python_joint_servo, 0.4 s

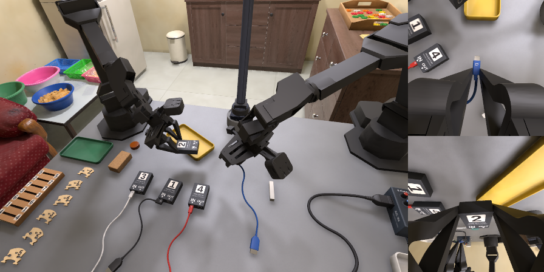R joints 48 -8 136 42 35 -79, 220 -172 75, -4 54 -84, -100 -8 -1, 44. L joints 58 26 80 20 67 104, 272 11 97, -19 -29 -94, -80 60 -2, 10. Camera 673 42 563, -71 -20 -68, -21 97 -7
right.servo_j([0.841, -0.138, 2.382, 0.740, 0.613, -1.371])
right.gripper.move(0.044)
left.servo_j([1.010, 0.452, 1.401, 0.355, 1.161, 1.812])
left.gripper.move(0.010)

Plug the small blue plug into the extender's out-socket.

right.gripper.move(0.040)
left.servo_j([1.207, 0.445, 1.405, 0.199, 1.059, 2.438])
left.gripper.move(0.005)
